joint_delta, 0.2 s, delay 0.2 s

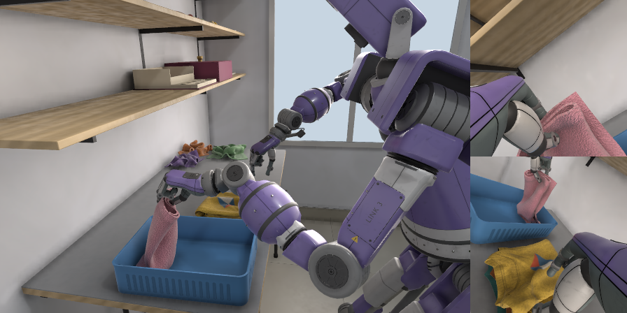R joints 43 91 -45 128 67 -25 10, 402 -268 163, 11 8 -99, 81 57 14, 28, tips 15 17 124, 15 77 125, 6 44 74, -10 40 66. L joints 46 14 -33 105 154 55 -134, 623 80 208, 65 2 -76, -76 -2 -66, 0, tips 16 -37 124, 16 -56 124, 7 -45 63, -10 -43 56. Torso joints 453. Base. Camera 291 750 569, 19 -93 -32, -98 -19 -3

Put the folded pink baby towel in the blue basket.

R500500500500500500500499t500500500i500499500m500500500r500500499 L451513491534493516510500t501483494i503515494m500500500r500500500 B500500500
